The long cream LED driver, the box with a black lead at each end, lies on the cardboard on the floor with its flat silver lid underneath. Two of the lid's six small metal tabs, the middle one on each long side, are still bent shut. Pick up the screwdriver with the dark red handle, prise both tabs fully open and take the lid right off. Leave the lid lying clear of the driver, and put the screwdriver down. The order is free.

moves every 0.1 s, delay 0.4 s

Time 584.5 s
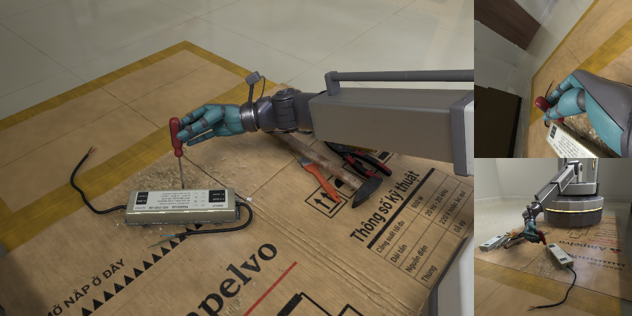C543 R467619407414510450456535583018t510525628i521559622m509557623r488551618l472557608e537597390

R500504504497500500500
R501504504497500500500
R500504503497500500500
R500504502498499500500
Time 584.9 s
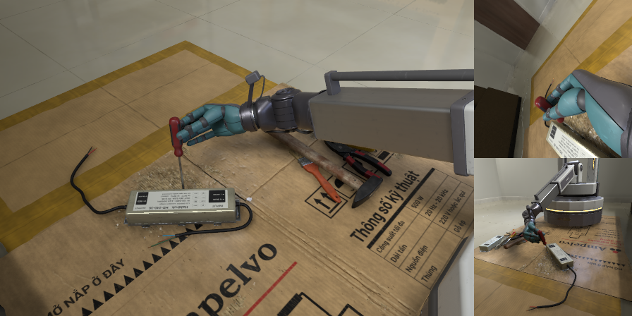C543 R467620408414510450457537582018t510525628i521559622m509557623r488551618l472557608e537597391

R500503501
hold
hold
hold
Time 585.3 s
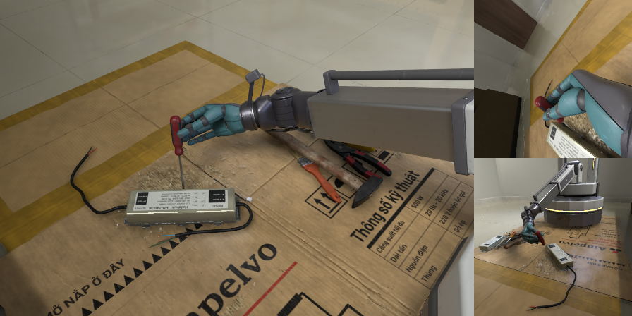C543 R467620409414507450456540580018t510525628i521559622m509557623r488551618l472557608e537598393

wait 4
R499503501498500500500
R499504502497500499500
R500504503497500499500
R500504503498500500500
R500504503498500500500
R500504502497500500500
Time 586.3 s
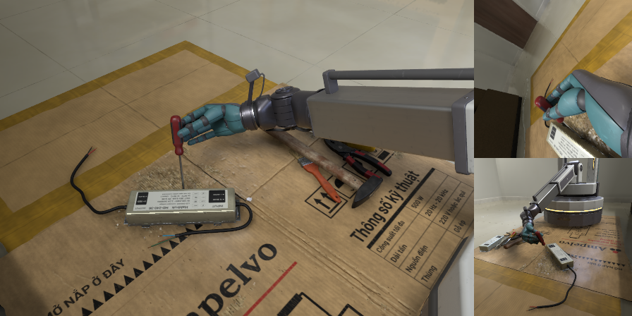C543 R467621410414506449456542580018t510525628i521559622m509557623r488551618l472557608e537598395

hold
hold
R499502499
hold
